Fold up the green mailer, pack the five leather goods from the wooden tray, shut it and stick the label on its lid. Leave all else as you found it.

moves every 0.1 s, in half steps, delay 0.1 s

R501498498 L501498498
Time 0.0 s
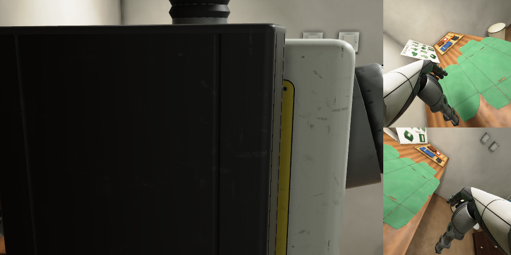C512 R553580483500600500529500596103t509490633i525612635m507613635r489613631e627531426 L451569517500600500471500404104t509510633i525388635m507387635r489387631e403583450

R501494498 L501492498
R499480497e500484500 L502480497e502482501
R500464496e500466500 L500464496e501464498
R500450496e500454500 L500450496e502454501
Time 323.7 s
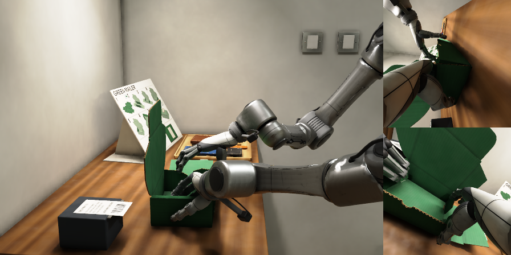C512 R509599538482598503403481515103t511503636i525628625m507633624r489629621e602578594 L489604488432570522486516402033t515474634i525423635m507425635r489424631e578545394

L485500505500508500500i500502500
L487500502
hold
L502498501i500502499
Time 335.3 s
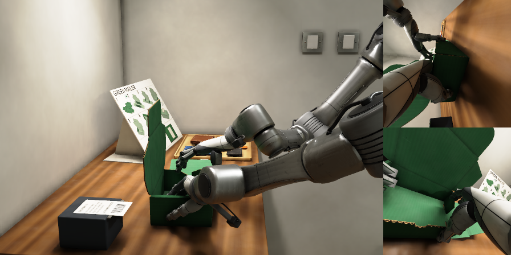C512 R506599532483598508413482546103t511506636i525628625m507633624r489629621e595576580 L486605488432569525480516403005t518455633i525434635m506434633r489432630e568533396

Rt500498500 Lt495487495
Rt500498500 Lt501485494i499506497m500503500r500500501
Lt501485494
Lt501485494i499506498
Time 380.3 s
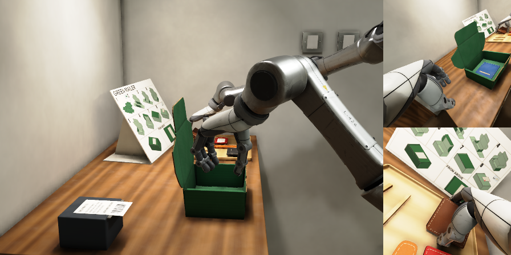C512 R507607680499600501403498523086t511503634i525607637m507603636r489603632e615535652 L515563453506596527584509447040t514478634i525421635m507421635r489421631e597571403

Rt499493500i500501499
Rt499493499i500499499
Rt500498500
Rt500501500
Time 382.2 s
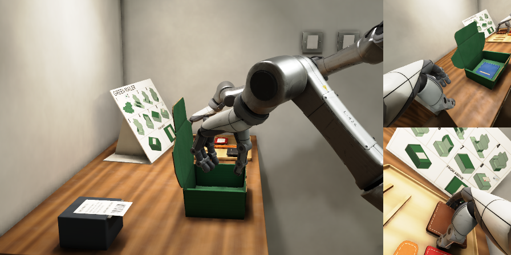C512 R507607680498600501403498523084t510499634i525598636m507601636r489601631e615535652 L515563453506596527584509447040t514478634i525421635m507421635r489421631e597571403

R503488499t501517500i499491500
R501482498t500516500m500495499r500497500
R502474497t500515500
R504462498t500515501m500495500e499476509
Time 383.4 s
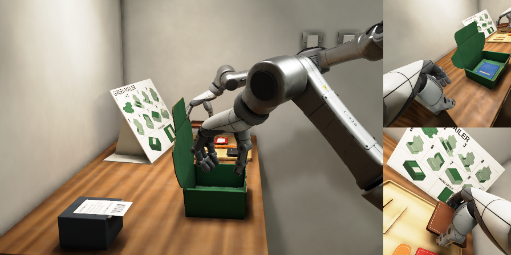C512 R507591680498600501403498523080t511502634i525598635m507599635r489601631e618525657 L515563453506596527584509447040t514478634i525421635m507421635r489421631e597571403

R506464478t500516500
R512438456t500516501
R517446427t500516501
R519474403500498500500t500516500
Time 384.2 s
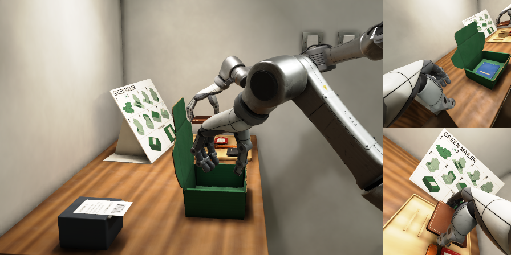C512 R512581654498600501402498522080t511502634i525598635m507599635r489600631e626523660 L515563453506596527584509447040t514478634i525421635m507421635r489421631e597571403

R522496390t499516500
R521496392t499516500
R521498392t499516500
R521498392500496500500t499516500
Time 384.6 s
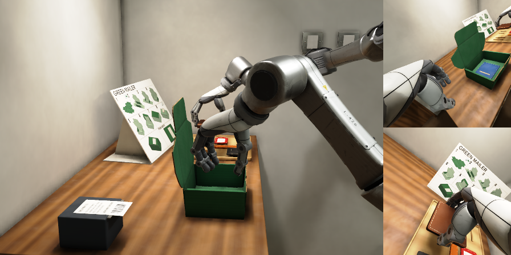C512 R516580631498600501402498520080t511502634i525598635m507599635r489600631e625527659 L515563453506596527584509447040t514478634i525421635m507421635r489421631e597571403

R519496391t499516500
R519496391t499516500e461528475
R521496392499498497500t499516500r500497500
R520496394t499516500
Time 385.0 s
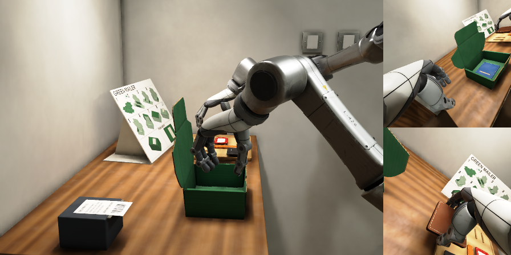C512 R520580608497600501402497519080t511502634i525598635m507599635r489600631e620534655 L515563453506596526584509447040t514478634i525421635m507421635r489421631e597571403

R520496394498498499500t499516500
R520496394500496500500t499516500
R518496393t499516500
R515498393t499516500e441530443
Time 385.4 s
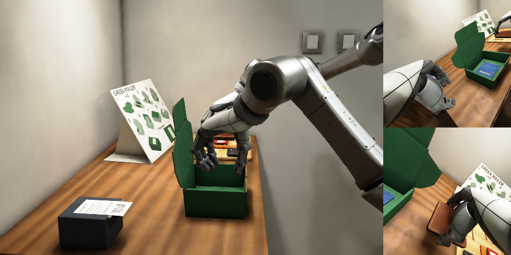C512 R524580585498600501402498517080t511502634i525598635m507599635r489600631e610542646 L515563453506596527584509447040t514478634i525421635m507421635r489421631e597571403

R506500393498498499500t499516500e437526436
R499500393t499516500e435526428
R489502395501496498500t499516500
R479502396t498516500
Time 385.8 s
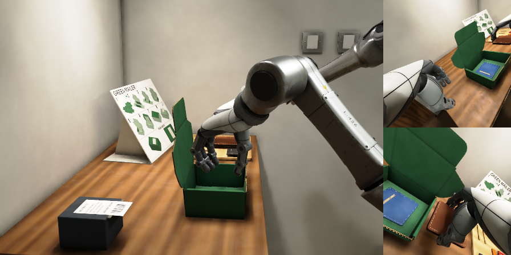C512 R526580562498600500401498516080t511502634i525598635m507599635r489600631e597548632 L515563453506596526584509447040t514478634i525421635m507421635r489421631e597571403

R475502395500498500500t498516500
R474504397499498502500t498516500e446508413
R475512400499498502500t498516500e454504416
R476524405499498502500t498516500e463508416
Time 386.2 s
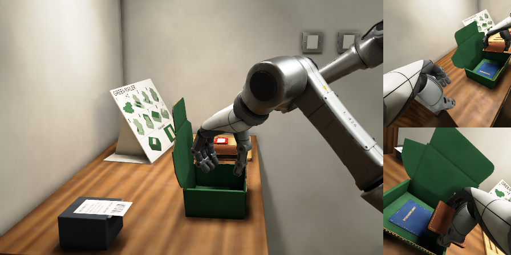C512 R520581539499600501401499515080t511502634i525598635m507599635r489600631e584552613 L515563453506596527584509447040t514478634i525421635m507421635r489421631e597571403

R480552426t498516500e483520433
R487578451497498501500t498516500e502530453
R495590476t498516500e517534475
R500588496t498516500e522534490
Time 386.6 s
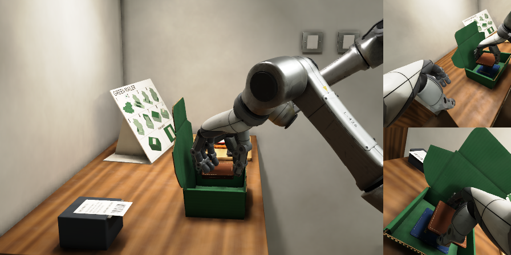C512 R516592522499600501401499513080t511502634i525598635m507599635r489600631e580555598 L515563453506596527584509447040t514478634i525421635m507421635r489421631e597571403

R504570505499500502500t498516500e521526496
R503546506t498516500
R501522505t498515500
Rt498515500
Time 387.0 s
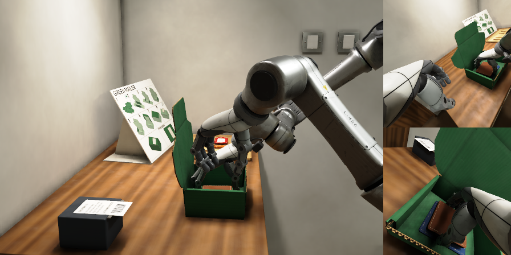C512 R515607521499600501401499513080t511502634i525598635m507599635r489600631e584561596 L515563453506596527584509447040t514478634i525421635m507421635r489421631e597571403

Rt498516500
Rt498516500
Rt498516500
Rt498516500
R502500504t498516500
Rt498516500
R502500504t497516500
Rt497516500
Rt497516500
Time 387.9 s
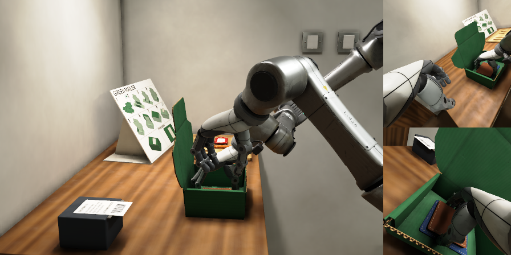C512 R515608522499600501401499513080t511502634i525598635m507599635r489600631e584561597 L515563453506596527584509447040t514478634i525421635m507421635r489421631e597571403

Rt497516500
Rt498509500i500495500m500498500r500498500
R501500503t500501500i500499500m500499500r500499500
Rt500499500i500501500m500501500r500501500
hold
Rt500499500i500501500m500502500r500502500
Ri500501500
Rt499496500i500505500m500504500r500505500
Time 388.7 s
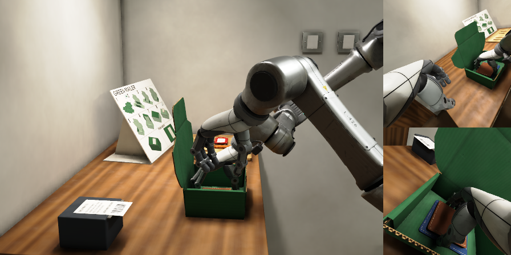C512 R515608522499600501401499513083t510500634i525599635m507601635r489602631e584561597 L515563453506596527584509447040t514478634i525421635m507421635r489421631e597571403

Rt499492500i500510500m500507500r500506500
R503500502t499491499i500508500r500505500
Rt499492499i500503500m500503500
R503494502
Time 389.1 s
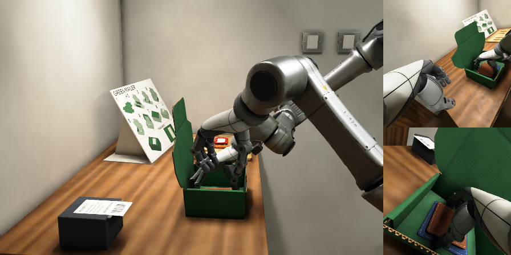C512 R515608522499600501401499513097t509494634i525609635m507606635r488608631e584561597 L515563453506596527584509447040t514478634i525421635m507421635r489421631e597571403

R502484501i500499500
R502452501t500501500
R502404504t501504501e473466507
R507380520t501504501e471454522
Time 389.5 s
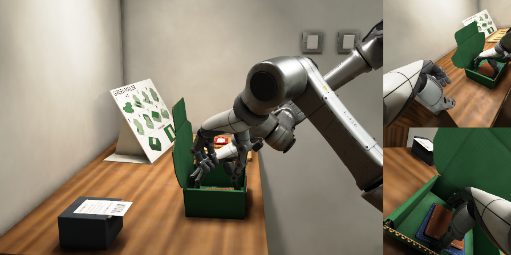C512 R515604522499600501401499513101t509490633i525608635m507608635r488608631e583560597 L515563453506596527584509447040t514478634i525421635m507421635r489421631e597571403

R518392557e489458551
R529422593e516470581
R537456620t500501500e542480603
R541480632e562484612
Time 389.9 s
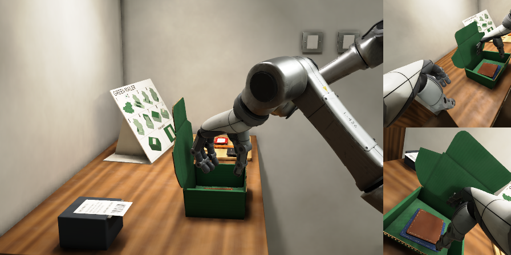C512 R518582532498600500401498513098t509494634i525608635m507608635r488608631e582552608 L515563453506596527584509447040t514478634i525421635m507421635r489421631e597571403

R539490636e574480612
R538494635501502498500e583476608
R537496637e591468603
R534498637e596460597
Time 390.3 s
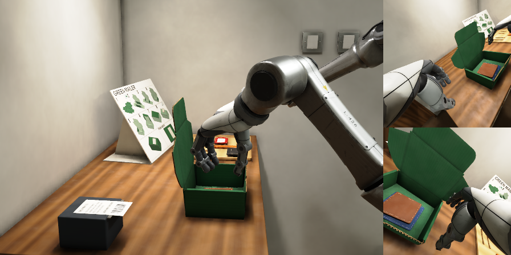C512 R526580561498600500401498514097t509494634i525608635m507608635r488608631e597548633 L515563453506596527584509447040t514478634i525421635m507421635r489421631e597571403

R530500637e599452589
R527502638500502500500e598446577
R525502637e599440569
R525502637e595432559
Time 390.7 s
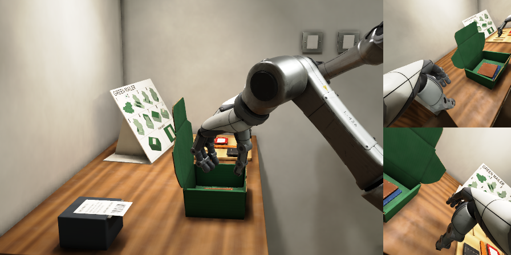C512 R532580591499600500401498514097t509494634i525608635m507608635r488608631e619538652 L515563453506596527584509447040t514478634i525421635m507421635r489421631e597571403

R526504635
R526504635500502500500
R526504635
R522524621
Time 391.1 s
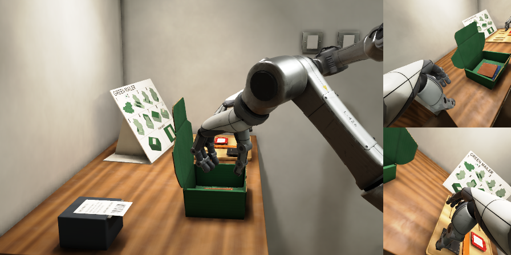C512 R537581620499600500401499515097t509494634i525608635m507608635r488608631e639523663 L515563453506596527584509447040t514478634i525421635m507421635r489421631e597571403

R517562591
R512570555
R506542522
R502510504
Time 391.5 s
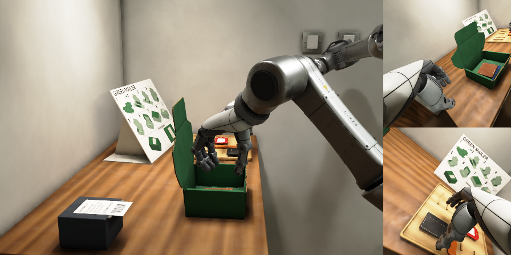C512 R541591641499600500401499515097t509494634i525608635m507608635r488608631e648519665 L515563453506596527584509447040t514478634i525421635m507421635r489421631e597571403

hold
hold
hold
hold
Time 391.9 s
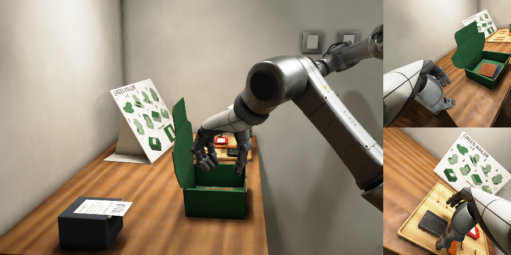C512 R541593641499600500401499515097t509494634i525608635m507608635r488608631e649520665 L515563453506596527584509447040t514478634i525421635m507421635r489421631e597571403

R500498496
hold
hold
R502498497
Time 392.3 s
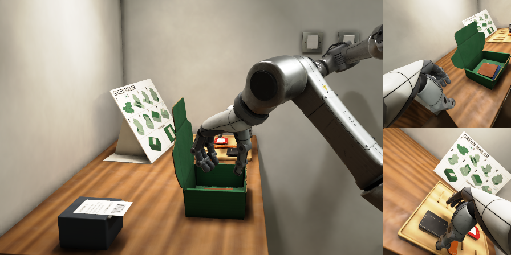C512 R541593641499600500401499515097t509494634i525608635m507608635r488608631e649521665 L515563453506596527584509447040t514478634i525421635m507421635r489421631e597571403

hold
hold
Ri499500500m499496500r500499500
Rt500498500i497502500m498479495r499484500
Rt500497500i494503500m499452477r499456489
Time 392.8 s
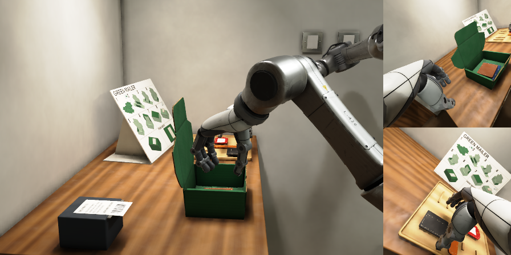C512 R541593641499600500401499515097t509494634i525608635m506607635r488608631e648521665 L515563453506596527584509447040t514478634i525421635m507421635r489421631e597571403

Rt500496499i493503499m501448454r500439458
Ri495502499m501468456r501458448
Rm501489475r502484457
hold
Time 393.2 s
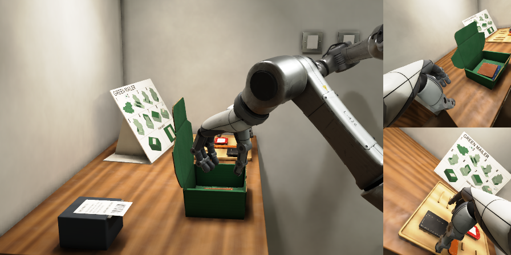C512 R541593641499600500401499515073t509491633i517612634m506549591r488545591e648521665 L515563453506596527584509447040t514478634i525421635m507421635r489421631e597571403

Rm500499495
Rr500500498
hold
hold
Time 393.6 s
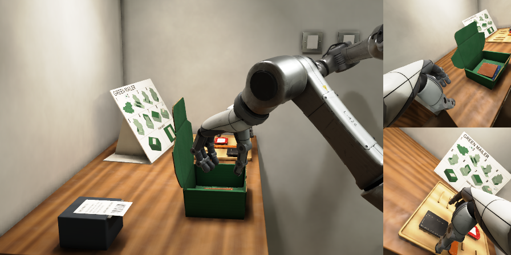C512 R541593641499600500401499515073t509490633i517613634m506547581r490543572e648521665 L515563453506596527584509447040t514478634i525421635m507421635r489421631e597571403

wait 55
R501506498t501506501i500493501
R499514497500502500500t501509501i499489501
R499516497t502511501i500488501
R501516498t502510500i500490500
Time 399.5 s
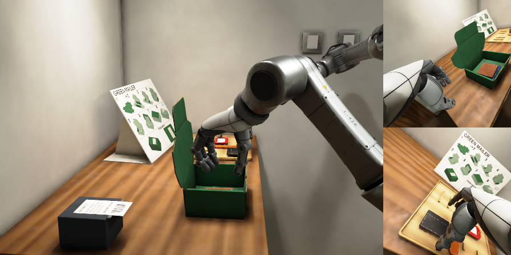C512 R540595641499600500401499516064t510496634i516605635m506547580r489543572e648523665 L515563453506596527584509447040t514478634i525421635m507421635r489421631e597571403

R501518498t502510498i500495500
R499518497t501505499i500495498
R499516497t501504498i500496497
R499520497500502500500t500505500i500496501
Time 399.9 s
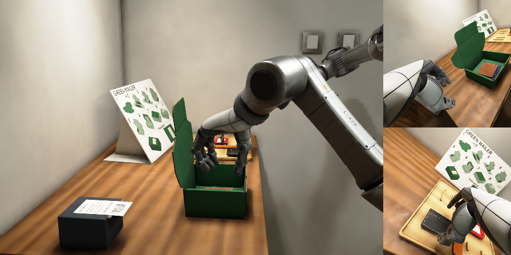C512 R540599641499600500401499516046t512508633i516595635m506547580r489543572e648526664 L515563453506596527584509447040t514478634i525421635m507421635r489421631e597571403

R499534497t501511498i500492501m500500497r500500497
R499546497t500500499i500500499m501500500r499500500e493532489
R501540498m500500501r500500501
R501524498
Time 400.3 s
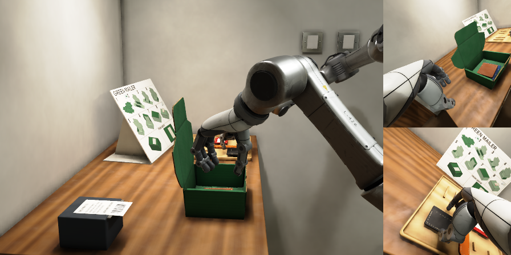C512 R540606640499600500401499517035t513515631i517588634m507547579r489543570e647531662 L515563453506596527584509447040t514478634i525421635m507421635r489421631e597571403

R504512498
Rt500499500
hold
R501504498
